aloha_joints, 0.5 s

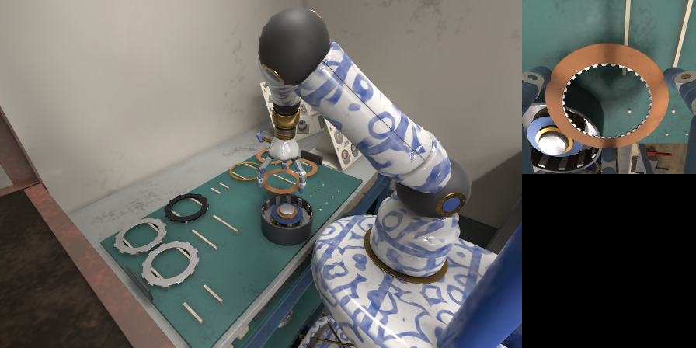R joints -45 47 -73 122 57 57 59, 436 -73 102, 2 0 -100, -49 -87 -1, 126, tips 0 -73 147, 61 35 147, -61 35 147. Torso joints 509. Base. Camera 40 482 562, 55 -63 -54, -76 -65 -1
[-0.793, 0.820, -1.276, 2.131, 1.001, 0.986, 1.034, 0.89, 0.000, -0.073, 0.147, 0.061, 0.035, 0.147, -0.061, 0.035, 0.147, 0.509, 0.000, 0.000, 0.000]

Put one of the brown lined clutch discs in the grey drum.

[-1.202, 0.726, -1.436, 2.398, 0.989, 0.908, 1.153, 0.78, 0.000, -0.064, 0.149, 0.049, 0.028, 0.149, -0.049, 0.028, 0.149, 0.510, 0.000, 0.000, 0.000]
